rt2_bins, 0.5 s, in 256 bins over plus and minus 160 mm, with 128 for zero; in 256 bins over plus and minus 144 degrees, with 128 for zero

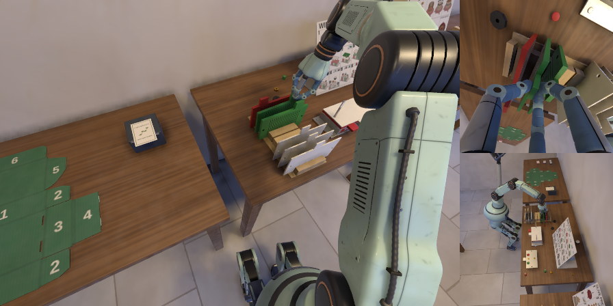R 562 -141 151, -1 26 -96, -99 -12 -3, 3, tips 0 -15 145, 6 4 144, -3 5 145. Base. Head -10 56. Camera 50 197 611, 55 -10 -83, -17 -98 0

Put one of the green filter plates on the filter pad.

0 125 121 207 129 125 128 166 128 128 128 128 128 128 128 128 128 128 128 128 128 128
